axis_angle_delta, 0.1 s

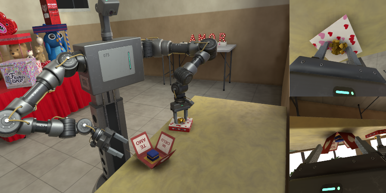R 381 -172 63, 56 59 -57, -73 69 0, 106. L 360 249 43, 0 0 -100, -22 -97 0, 60. Base. Camera 1143 -548 634, -77 54 -35, 60 79 -9

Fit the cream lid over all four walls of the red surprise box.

right position: 0.0 0.0 0.0; rotation: 0.40 -0.47 0.79 0.1
left position: 0.0 0.0 0.0; rotation: -0.49 -0.38 0.79 0.1; gripper: 4.5
